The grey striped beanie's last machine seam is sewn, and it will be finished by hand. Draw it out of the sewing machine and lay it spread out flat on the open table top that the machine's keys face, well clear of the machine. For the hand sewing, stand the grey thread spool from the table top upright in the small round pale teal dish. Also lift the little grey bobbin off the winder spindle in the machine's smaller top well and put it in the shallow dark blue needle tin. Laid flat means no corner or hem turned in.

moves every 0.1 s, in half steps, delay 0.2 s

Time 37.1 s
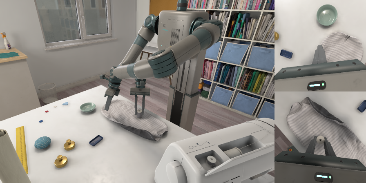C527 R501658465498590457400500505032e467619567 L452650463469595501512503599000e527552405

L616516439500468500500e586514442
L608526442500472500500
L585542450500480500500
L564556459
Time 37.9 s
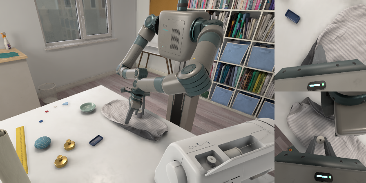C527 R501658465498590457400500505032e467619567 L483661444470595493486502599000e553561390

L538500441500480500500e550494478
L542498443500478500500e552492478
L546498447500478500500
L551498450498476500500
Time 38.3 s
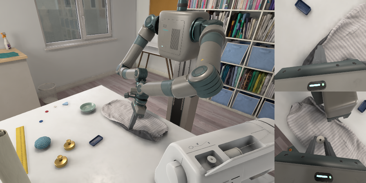C527 R501658465498590457400500505032e467619567 L490662432471595490473502596000e562560386

L555498452498476500500
L555500454498474498500
L555500454498474498500e551496486
L555500454498474498500e547494489
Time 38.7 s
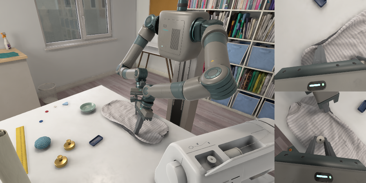C527 R501658465498590457400500505032e467619567 L498662424472595485461503592000e573560383

L555498456498474498500e549492489
L555498456498474498500e547492491
L553498454498474496500e545496493
L553498452496476496500e545494493
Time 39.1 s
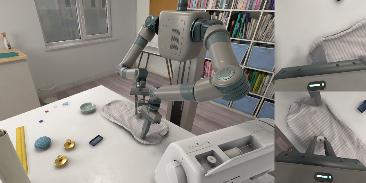C527 R501658464498590457400500505032e467619567 L508662415476595480446504584000e582559381

L551496452496478496500e545492493
L547490454498480498500e544486493
L531462470498486498500e533472490
L511432491
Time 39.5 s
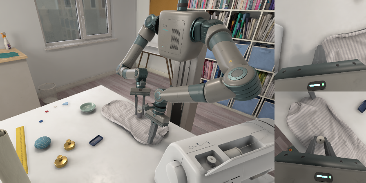C527 R501658464498590457400500505032e467619567 L517662406481595476435506576000e590557379

L497420506
L493430509
L495456509
hold
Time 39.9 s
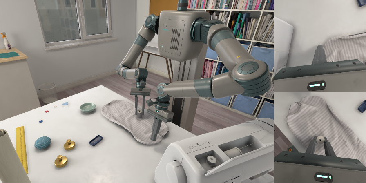C527 R501658465498590457400500505032e467619567 L518649405482595474433507574000e593551378

hold
hold
hold
hold
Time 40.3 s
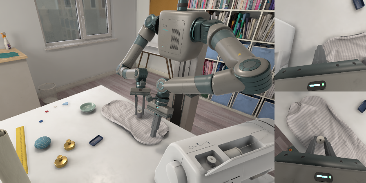C527 R501658464498590457400500505032e467619567 L518648406482595475433507574000e593550378

L498498502
L496498504
hold
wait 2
L499500524
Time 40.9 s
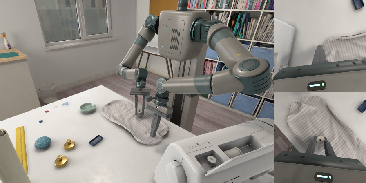C527 R501658464498590457400500505032e467619567 L517648406482595474433507574000e593550378

L497504549e470514503
L493512585e447530508
L492518610500500502500e429544516
L492524626502500502500e418558525
L495530621e419566533
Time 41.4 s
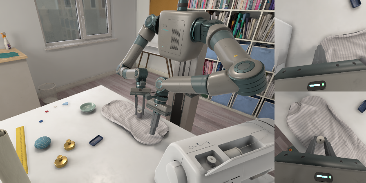C527 R501658464498590457400500505032e467619567 L517650418481595475433507574000e585555379

L502548594e439568533
L511562559e469560528
L526556517
L539536488500498498500
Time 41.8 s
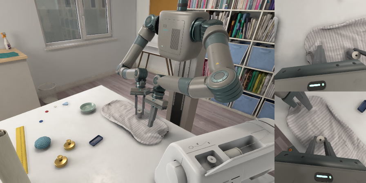C527 R501658465498590457400500505032e467619567 L516656434481595475433506574000e574567385

L551516468498496498500
L554504462498494498500
L556498458498494498500e561478483
L556498458498496496500e559474483
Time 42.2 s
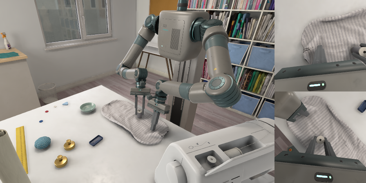C527 R501658464498590457400500505032e467619567 L523663432482595474432507573000e581568384

L555498456498496496500e559472485
L554496458498496496500
L547488456498494496500
L538474458500492498500
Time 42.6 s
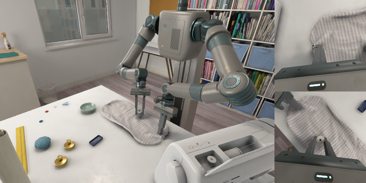C527 R501658464498590457400500505032e467619567 L533663424484595473430509571000e592564381

L514452462500488502500
L492432467502484504500e523454489
L479428474500484504500e507454487
L478436480502486504500
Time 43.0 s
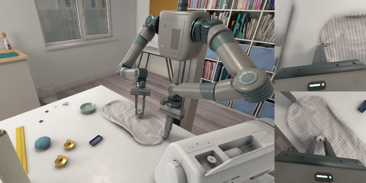C527 R501658464498590457400500505032e467619567 L538657416486595472426509567000e601557379

L487460489
L494480497500496500500
hold
hold
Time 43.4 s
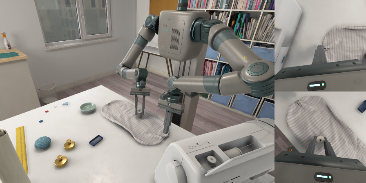C527 R501658464498590457400500505032e467619567 L535648413486595472421506561000e602552378

hold
R496482504 L500500502
R494460505
R486430504500502500500
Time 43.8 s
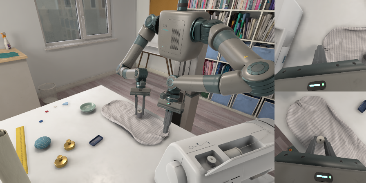C527 R501657465498591458400500506032e467619567 L535647413487595472421507561000e601552378

R471416509500506500500
R439430517500514500500
R408456522500520500500
R384482527500524500500
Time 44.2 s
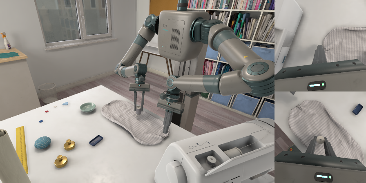C527 R498646465497590458400500508032e463616564 L535648412487595472421507561000e601552378

R376492528500526500500
R374496528500526500500
R374498528500526500500
R376498528500526502500
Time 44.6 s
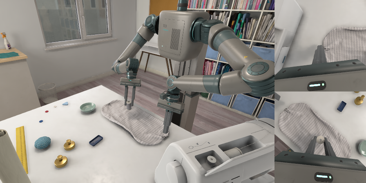C527 R478643469491591459402500522032e456611573 L535647413487595472421507561000e601552378

R377498530498526502500
R377498530498526502500
R375498530500526500500
R374498528500528500500
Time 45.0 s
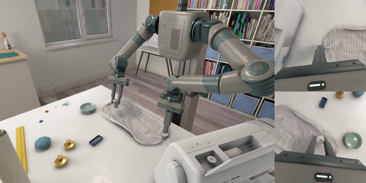C527 R453643475484591461408500539032e450606581 L535648412487595472421507561000e602552378

R376498528500528500500
R376498528500526502500
R376498526500526502500
R382508527500526502500
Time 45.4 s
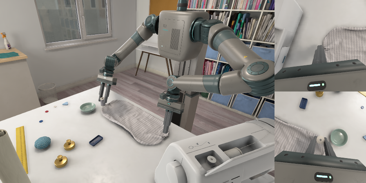C527 R434643479479591464415501552032e446602586 L535648413487595472421507561000e602552378

R394522524498524502500
R426546518498516502500
R461562510
R489564505
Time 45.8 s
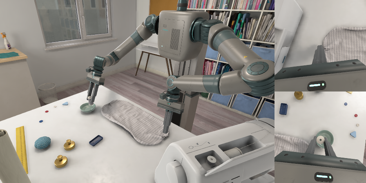C527 R412646483473591468424500565032e445600588 L535647413487595472421507561000e602552378

R500548502
R502526502
R504510502
R502502502 L500498502
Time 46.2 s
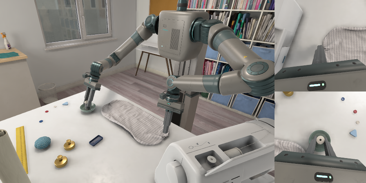C527 R410656484472590468424500566032e447603589 L535647413487595472421507561000e602552378

hold
hold
R502500502500502500516 L497480492498494500510
R502498502 L494456483498488502511
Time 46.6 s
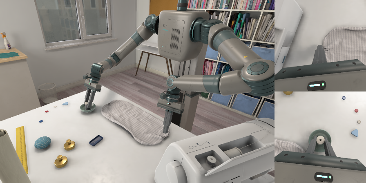C527 R410656484472590468424500566034e447603589 L535647413487595472421507561000e602552378

R507480507 L488426467498478502500
R512458517500500500500 L485404457496472502508e501450492
R519430530 L482390450496468502500e501438490
R523414542500498500505 L482386446494466503506e501438490
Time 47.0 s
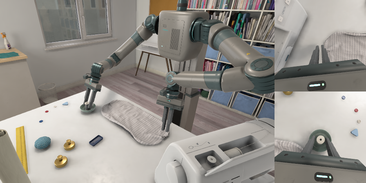C527 R411653485472590468425500566048e447602590 L533637407489595470415507552019e603547377

R515406561 L486386443494466503500e501440494
R507408578500500498505 L487386439494466503505
R498410589 L489388437494466503500
R496416591 L492390432496466502500
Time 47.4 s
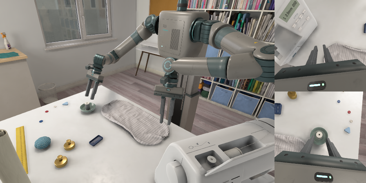C527 R414636496472590468425500566058e444597598 L529615396494593465405506531030e604536376

R496430577 L496394428496468502500
R496448559e494474535 L502398423496470502500e514454502
R500470534e493474525 L507404419494472503500e516458502
R500486516502500500503 L512408412494472503503e519460504
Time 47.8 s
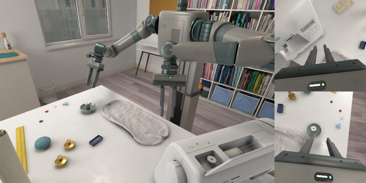C527 R413625508472590468425501566058e441589610 L529598385499593463401505514030e607528376

L518416405496472502500
L521424399496472502497
L526436392496472502500
L532450388494472503500
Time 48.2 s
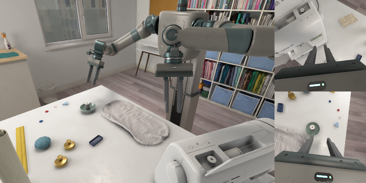C527 R413624509472591468425500566061e440587612 L531582365505592461400503494030e611522377

L537468383494472503500
L541482381494474503495
L541494381494474503500e508500501
L541502383494476503500e502502500
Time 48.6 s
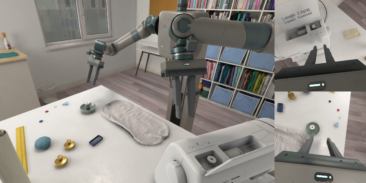C527 R413624509472591468425500566061e440587612 L537576344510591461403501477025e615521377

L537514397494482501500e496506498
R502500502 L533526414496488500500e496510498
L525532437496494500500
L519530456
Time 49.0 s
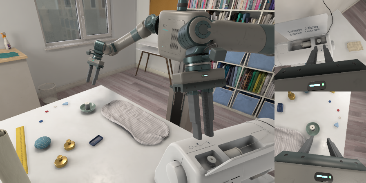C527 R413624509472591468425500566061e441587612 L543579328514591461406500467025e616522377

L511520477
hold
hold
hold
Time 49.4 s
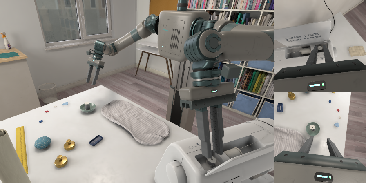C527 R413624509472591468425500566061e441587612 L545583322514591460406500466025e616524377

hold
hold
R500500504
R498500504 L502496502
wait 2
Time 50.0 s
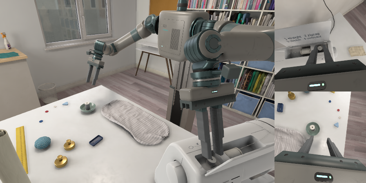C527 R413624509472591468425500566061e441587612 L545583322514590460406500466025e616524377

hold
L502506502
L504514500
L504518500
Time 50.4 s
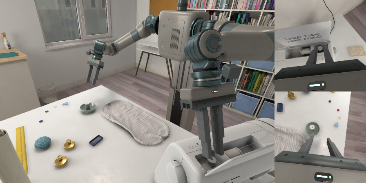C527 R413624509472591468425500566061e441587612 L545584322514590460406500466025e616524377

L504516502
L504510504
L505506506
L505504506
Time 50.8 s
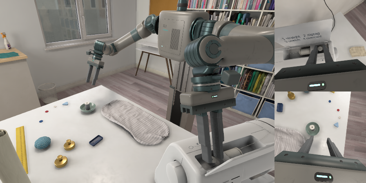C527 R413624509472591468425500566061e441587612 L546587321514590460406500466025e617525377

L503506506
L503510506
L503512506
hold
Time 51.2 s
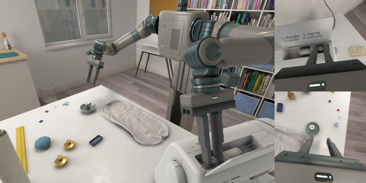C527 R413624510472591468425500566061e441587612 L546588322514590460406500466024e617525378

hold
hold
L502500504500500500495
hold
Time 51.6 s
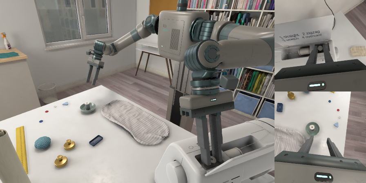C527 R413624510472591468425500566061e441587612 L546589322514590460406500466024e617526378

L502500502500500500495
hold
L502500502500500500495
hold
R502498502
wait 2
L502494502
L502486502
L502480502
L502470502
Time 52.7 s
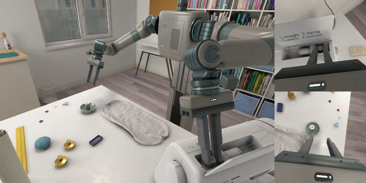C527 R413624509472591468425500566061e441587612 L546589322514590460406500466021e617526378

L501456506
L499440508
L499438512
L497456510
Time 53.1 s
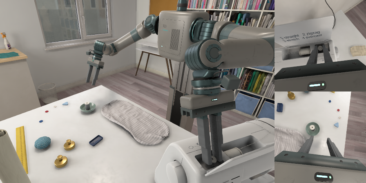C527 R413624509472591468425500566061e441586612 L546583322514591460406499466021e618524378

L497474506
L498486502
hold
hold
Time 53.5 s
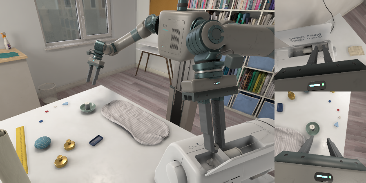C527 R413624510472591468425500566061e441587612 L546578323514590460406500466021e617523378

hold
hold
L500498504
L495498513500504500500
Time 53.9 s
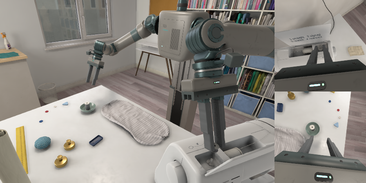C527 R413624510472591468425500566061e441587612 L546578323514590460406500466021e617523378

L490498533500512500500
L482498558500524500500
L475498583500534500500e523494506
L469500598502542500500
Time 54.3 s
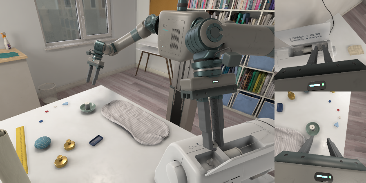C527 R413624509472591468425500566061e441587612 L544578327511590459404500472021e619523378

L465502604502544500500
L461508599502546500500
L456514591502546500500
L451522582502546500500
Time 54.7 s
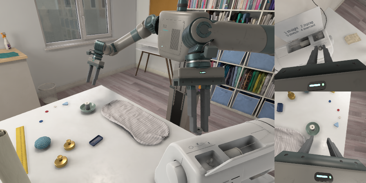C527 R413624510472591468425500566061e441587612 L538578345500590457400500498021e623523379

L446528574502544500500
L441536567500544500500
L436542559500544500500
L432548554500546500500e467510492
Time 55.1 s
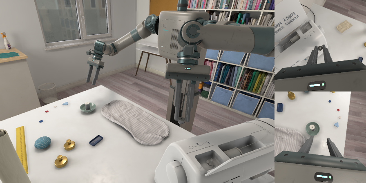C527 R413624510472591468425500566061e441587612 L530582356491590458403500522021e621524378

L429552550500546500500e463508492
Re500498500 L429554548500546502500
Re500498498 L427552548500546502500e455518493
L427552546502546502500
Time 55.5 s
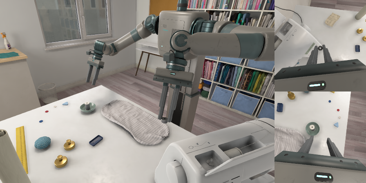C527 R413624510472591468425500566061e440587612 L516593367479590463414501551021e614526377

L429556548502546500500
L429554546500544500500
L429552546500544502500
L427552546500546502500
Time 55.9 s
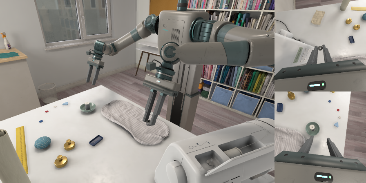C527 R413624510472591468425500566061e441586612 L503603375470591471432501573021e606530376

L427554548500546502500e441522498
L429554548500546500500e437518499
Re500500498 L429554548500544500500
L429552546500544500500
